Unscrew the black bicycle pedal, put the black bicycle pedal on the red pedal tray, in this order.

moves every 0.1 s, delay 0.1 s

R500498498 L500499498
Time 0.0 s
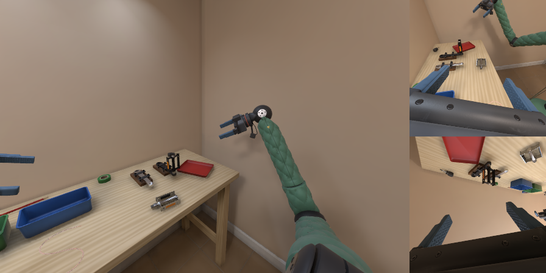C517 R519551437413545520488521403110e609629367 L382553336575534557552525418110e324598197

R497499497504499498500
R493501493510496494500
R488503489517493490500
R483504485523491486500
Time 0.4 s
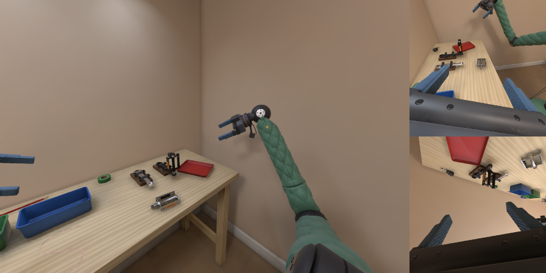C517 R516552435415549522496535406110e610627367 L382553336575534557552525418110e324598197

R480505484526489484500
R478506482526488483500 L500498499
R478507483525487484500
R478508483525486484500
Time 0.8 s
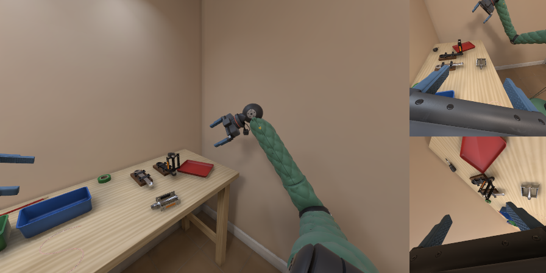C517 R505556428425559530527568432110e614621369 L382553336575534557552525418110e324598197

R478511483524485483500
R478511484523485483500
R477512485523485484500
R477515486523484484500
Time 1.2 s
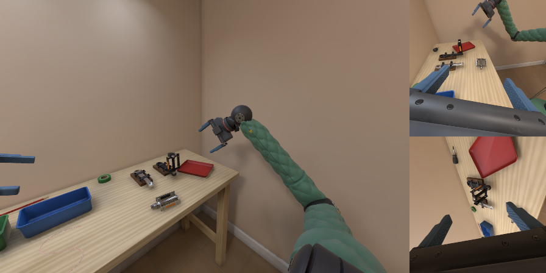C517 R497561422433565535554576463110e618612370 L382553336575534557552525418110e324598197

R477517487522483483500
R477519488522482483500
R478521490522482483500
R480524492521482483500
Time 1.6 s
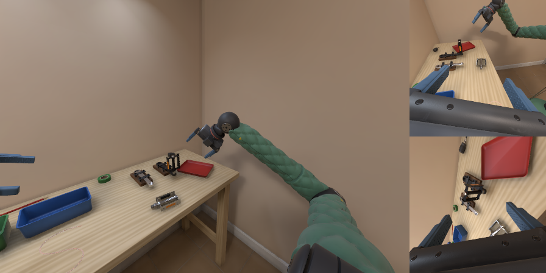C517 R487570418440568541576565505110e622602372 L382553336575534557552525418110e324598197

R479527494521481482500
R480530496520481482500
R484528498517483485500
R488524500514486488500
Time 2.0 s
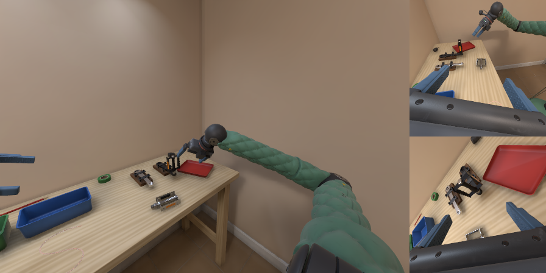C517 R478583417446570546583537542110e626587374 L382553336575534557552525418110e325598197

R490522501512488489500e501466506
R492522501511488490500e495483506
R492525503511488489500e492504507
R493526504511488489500
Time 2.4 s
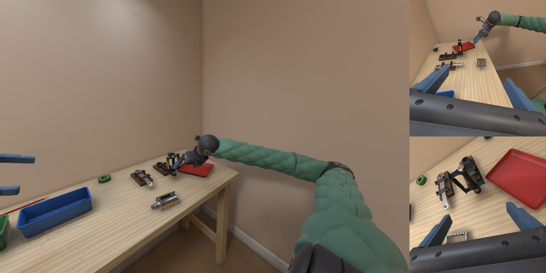C517 R474595418449571549577514562110e625578376 L382553336575534557552525418110e325598198

R494521504509490491500
R496515502506493494500
R499506501503496497500
R500501499
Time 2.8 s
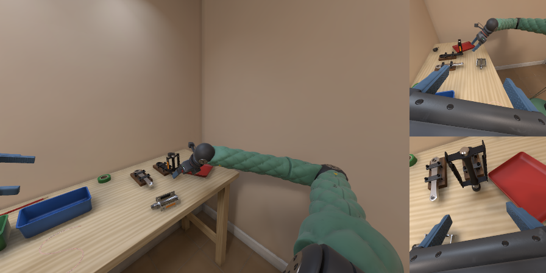C517 R471602420450571550570500571110e623583377 L382553336575534557552525418110e325598197

hold
hold
hold
hold
R502497498
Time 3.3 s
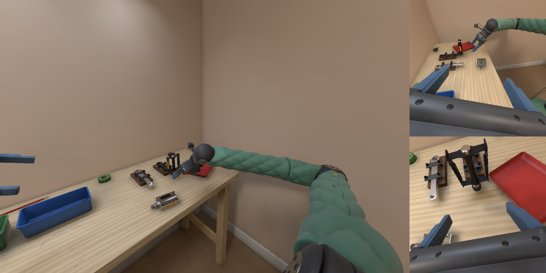C517 R471602420450571549570500571110e622583377 L382553336575534557552525418110e325598197

R503496498
hold
hold
hold
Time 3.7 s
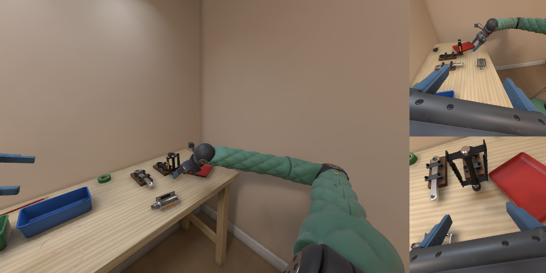C517 R472601419450571549570500571110e623582377 L382553336575534557552525418110e325598197

R497504503500500500460
R493509508500500500460
R489512512500500500460
R487512514501500500460
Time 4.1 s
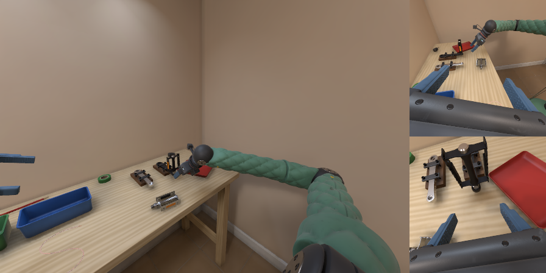C517 R469605423450571549570500571069e619590378 L382553336575534557552525418110e325598197

R485513516501501500460
R485511515501501501460
R486508513500500501472
R489505512
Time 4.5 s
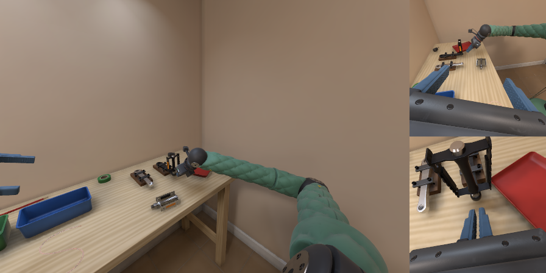C517 R462611430450571550571500571000e610602380 L382553336575534557552525418110e325598197

R491503509
R492502508
R493500506
R494498505
